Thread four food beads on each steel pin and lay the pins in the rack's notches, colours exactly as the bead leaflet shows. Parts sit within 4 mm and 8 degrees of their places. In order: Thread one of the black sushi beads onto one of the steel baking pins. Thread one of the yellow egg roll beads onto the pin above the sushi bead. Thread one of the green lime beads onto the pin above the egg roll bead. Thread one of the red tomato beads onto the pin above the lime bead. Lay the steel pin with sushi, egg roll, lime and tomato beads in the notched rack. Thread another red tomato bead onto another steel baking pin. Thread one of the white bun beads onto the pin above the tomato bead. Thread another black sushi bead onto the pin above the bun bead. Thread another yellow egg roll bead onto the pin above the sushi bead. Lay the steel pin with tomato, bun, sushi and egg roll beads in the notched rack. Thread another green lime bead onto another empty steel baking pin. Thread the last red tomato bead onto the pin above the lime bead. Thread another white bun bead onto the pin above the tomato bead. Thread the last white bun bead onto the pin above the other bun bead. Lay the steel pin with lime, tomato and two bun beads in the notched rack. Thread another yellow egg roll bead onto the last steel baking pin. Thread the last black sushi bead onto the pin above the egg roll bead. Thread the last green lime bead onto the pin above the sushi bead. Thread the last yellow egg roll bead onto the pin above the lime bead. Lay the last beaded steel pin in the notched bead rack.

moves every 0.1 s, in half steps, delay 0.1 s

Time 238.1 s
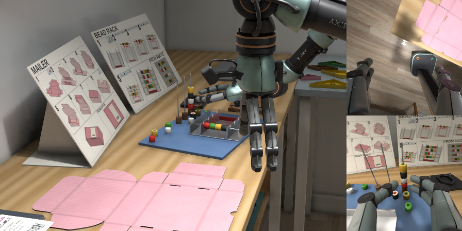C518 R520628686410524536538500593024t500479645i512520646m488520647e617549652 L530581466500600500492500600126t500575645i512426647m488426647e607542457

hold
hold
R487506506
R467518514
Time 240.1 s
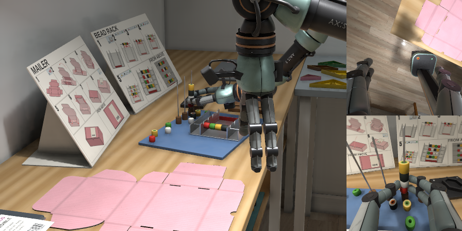C518 R512630689410524537538500592011t500486645i512515646m488513646e607551651 L530581466500600500492500600126t500575645i512426647m488426647e607542457

R509454495490506508500
R518466485479514518500
R521478480468522530500
R517488482459528540500
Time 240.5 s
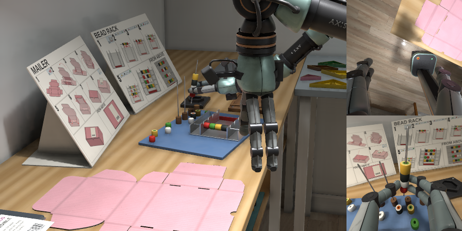C518 R514622688411522540543509590011t500486645i512515646m488513646e616549653 L530581466500600500492500600126t500575645i512426647m488426647e607542457

R514494485452530544500
R512494485450532545500
R512496485452532546500
R512496485453532548500
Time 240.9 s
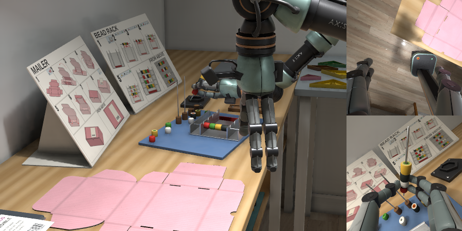C518 R518620684418510556551557565011t500486645i512515646m488513646e615552645 L530581466500600500492500600126t500575645i512426647m488426647e607542457

R511496483453530548500
R511496483455530547500
R511496483455532549500
R511496483455532549500
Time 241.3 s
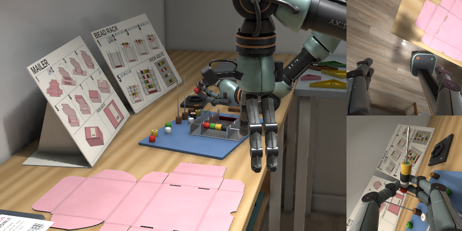C518 R520620681430505571535589528011t500486645i512515646m488513646e611555637 L530581466500600500492500600126t500575645i512426647m488426647e607542457

R513494481459538541500
R514492478461546528500
R513492477460554514500
R513492477460558501500
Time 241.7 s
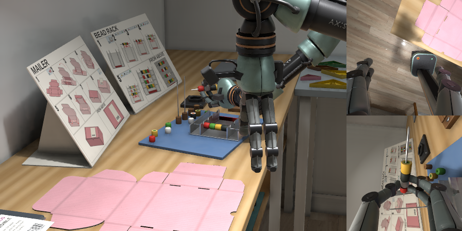C518 R523619677453513587511599492011t500486645i512515646m488513646e608556629 L530581466500600500492500600126t500575645i512426647m488426647e607542457

R510492480457560498500
R507494485456560500500
R504496488458558506500
R504494492457558510500
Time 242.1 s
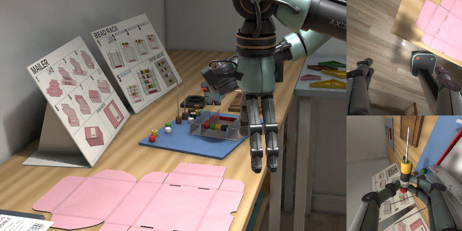C518 R526618673493542591499591458011t500486645i512515646m488513646e602557625 L530581465500600500492500600126t500575645i512426647m488426647e607542457

R506494492458560514500
R504494494460560518500
R505494496462558524500
R506494500465558527500
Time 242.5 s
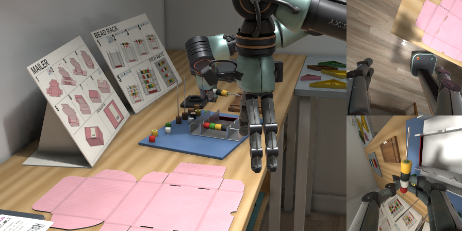C518 R527618670522568570466572440011t500486645i512515646m488513646e592556631 L530581466500600500492500600126t500575645i512426647m488426647e607542457

R508494499468558530500
R508494499469560534500
R510496499474560536500
R509496497478560539500
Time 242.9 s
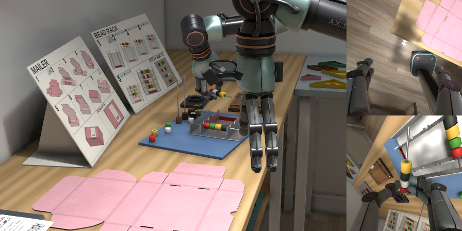C518 R529618668528586544432550446011t500486645i512515646m488513646e591553645 L530581466500600500492500600126t500575645i512426647m488426647e607542457

R511498496482560540500
R511498496486560541500
R513500494491560541500
R511500490497560541500
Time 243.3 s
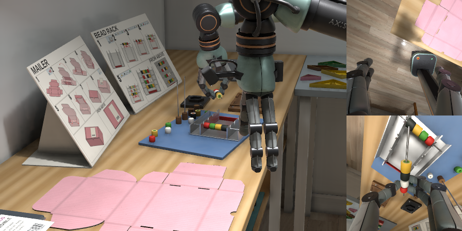C518 R530618666512597520402515485011t500486645i512515646m488513646e600548660 L530581466500600500492500600126t500575645i512426647m488426647e607542457

R513500487501562540500
R512500485504564537500
R511500483507564532500
R513502481510566528500
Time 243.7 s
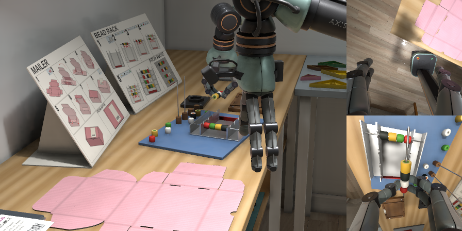C518 R532618663493598521406487531011t500486645i512515646m488513646e612544664 L530581466500600500492500600126t500575645i512426647m488426647e607542457

R513502477512570521500
R512504475511570513500
R510504473504572505500
R511506475497572499500
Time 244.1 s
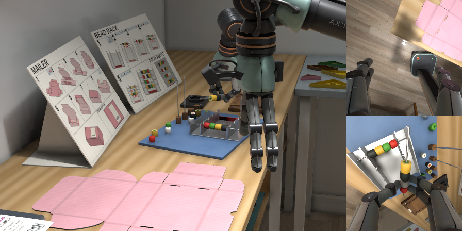C518 R534619658494595532436472572011t500486645i512515646m488513646e616549653 L530581466500600500492500600126t500575645i512426647m488426647e607542457

R511508477489572493500
R510508480480570492500
R508508480475570494500
R509510482472566497500
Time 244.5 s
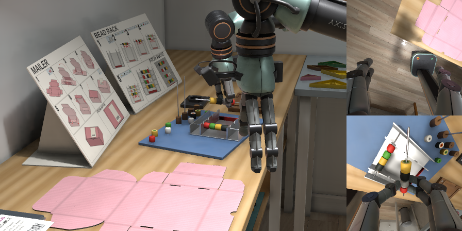C518 R536621653513597520482483597011t500486645i512515646m488513646e608552649 L530581466500600500492500600126t500575645i512426647m488426647e607542457

R507514485468566498500
R506516487465566497500
R503518490472554497500
R502520493478540497500
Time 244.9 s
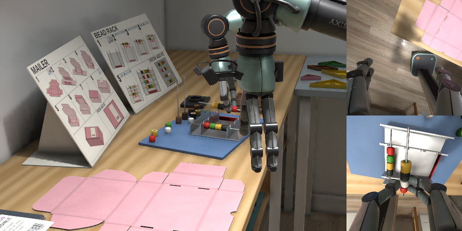C518 R538625649518598489529505595011t500486645i512515646m488513646e604548659 L530581466500600500492500600126t500575645i512426647m488426647e607542457

R501514496487524498500
R501506497
Ri500493498
hold
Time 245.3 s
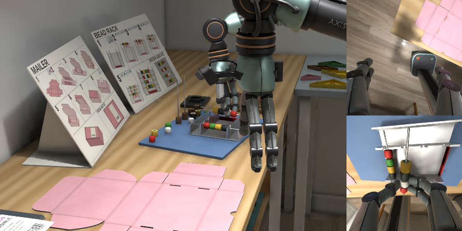C518 R537627647517596479543512589011t500486645i512515646m488513646e603546662 L530581466500600500492500600126t500575645i512426647m488426647e607542457

hold
hold
hold
R503500501
hold
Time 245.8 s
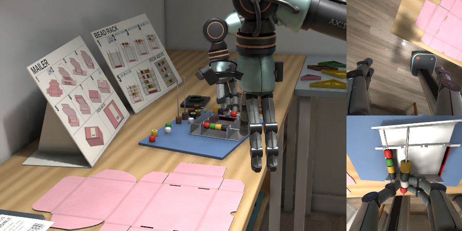C518 R537627648517596479543512590011t500486645i512515646m488513646e603547662 L530581466500600500492500600126t500575645i512426647m488426647e607542457

hold
R502506499490488491500
R501512502482478479500t500506498i500495498m500495499
R496514501481484475500t500505498i500496498m500496499
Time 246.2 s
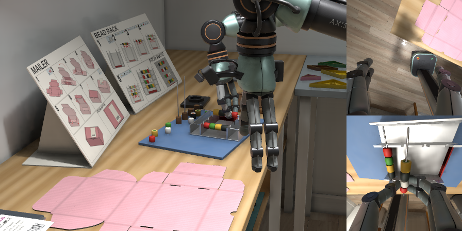C518 R538628648520595477540513591011t500486645i512515646m488513646e602547661 L530581466500600500492500600126t500575645i512426647m488426647e607542457

R496512501486494477500t500504499m500497499
R498508501492500484500t500502499i500498499m500498499
R499504503497500491500
R496502506t500502499
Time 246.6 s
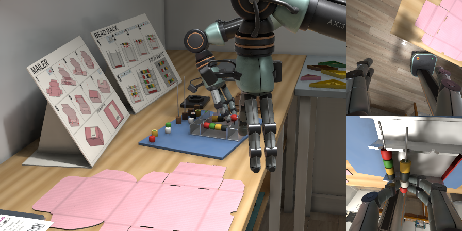C518 R537631648538587468537517591013t500485645i512515646m488514647e589549657 L530581466501600500492500600126t500575645i512426647m488426647e607542457

R491502505500500500500
R489502506
R491502505
R492504503503500508500
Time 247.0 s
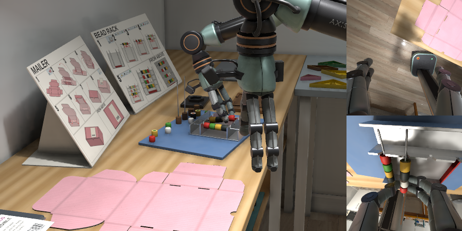C518 R535632649539587468537517591013t500484645i512515646m488514647e584548656 L530581466500600500492500600126t500575645i512426647m488426647e607542457

R494508502506500511500
R499504503505500509500
hold
hold
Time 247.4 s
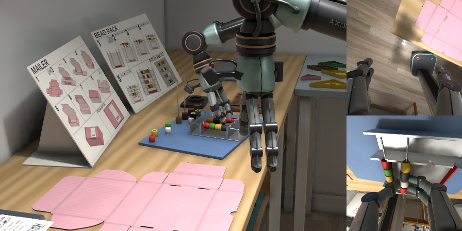C518 R534633649534590471536517592013t500484645i512515646m488514647e586549656 L530581466500600500492500600126t500575645i512426647m488426647e607542457

hold
hold
R504502501503500509500t500504499
R506504500508498518500t500508498i500495499m500495499
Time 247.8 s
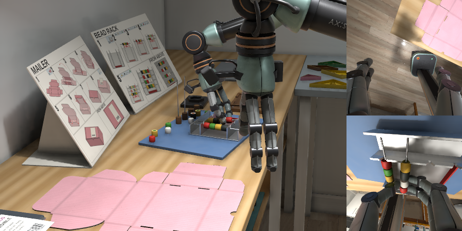C518 R534633649533590471535517592013t500484645i512515646m488514647e586549656 L530581466500600500492500600126t500575645i512426647m488426647e607542457

R508506499509498520500t500509497i500494498m500494498
R508506499508500518500t500506498i500495499m500495499
R506504500506500511500t500501499i500498499m500499499
R502502499502500506500t500498500i500501500m500501500
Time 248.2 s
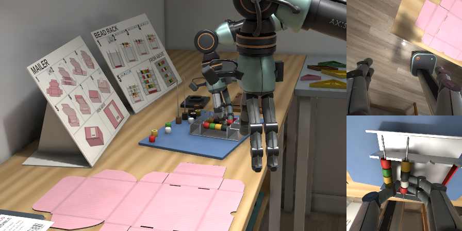C518 R535635649521595477533516593012t500486645i512515646m488514647e595549657 L530581466500600500492500600126t500575645i512426647m488426647e607542457

R500502500t500497500i500503500m500503500
Rt500497500m500503500
hold
Ri500499500m500503500
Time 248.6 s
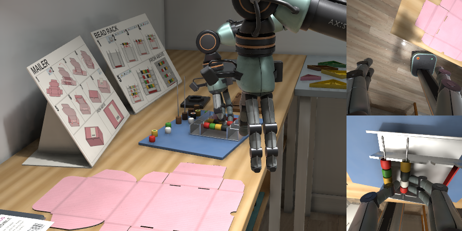C518 R535636649519596477532516593017t500482646i512517646m488515647e597549657 L530581466501600500492500600126t500575645i512426647m488426647e607542457

Ri500499500
Ri500500501
Ri500501500
hold
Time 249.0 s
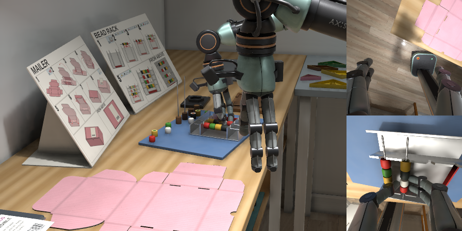C518 R535636649519596477532516593019t500481646i512518647m488518647e597549657 L530581466500600500492500600126t500575645i512426647m488426647e607542457

hold
hold
hold
hold
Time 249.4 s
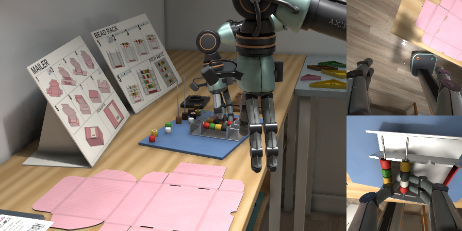C518 R535636649519596477532516593020t500481646i512518646m488518647e597549657 L530581466500600500492500600126t500575645i512426647m488426647e607542457

hold
hold
Rt500505500i500496500m500495500
hold
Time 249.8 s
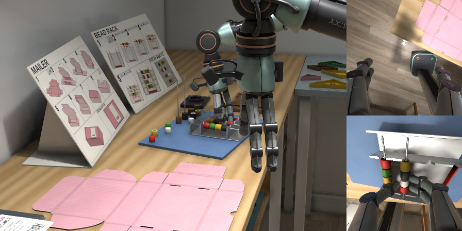C518 R535636649519596477532516593020t500481646i512518646m488518647e597549657 L530581466500600500492500600126t500575645i512426647m488426647e607542457

Rt500505500i500496500m500495500
Rt500500499i500501500m500494500
Rt500502500i500499500m500499500
Rt500505498i500497499m500497499
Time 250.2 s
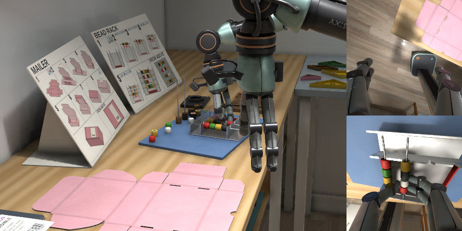C518 R535635649519596477532516593014t500484646i512516647m488513647e597549657 L530581466500600500492500600126t500575645i512426647m488426647e607542457

Rt500506498
R501498502
Rt500502500i500499500m500499500
Rt500499500i500501500m500499500
